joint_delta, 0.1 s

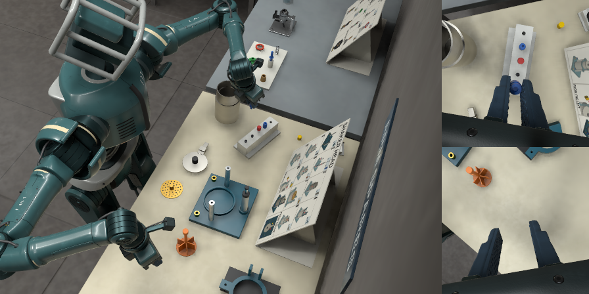R joints 134 88 -113 119 -73 93 -22, 361 -357 1169, 15 22 -96, 82 -57 0, 36. L joints 88 64 -84 127 -104 105 -56, 389 305 1085, 15 30 -94, 90 -44 0, 14. Torso joints 487. Base. Camera 680 -784 2294, -21 57 -79, 92 38 3

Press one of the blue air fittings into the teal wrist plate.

R496503496503495494498500 L503440487548516508565486 T505 B500500500
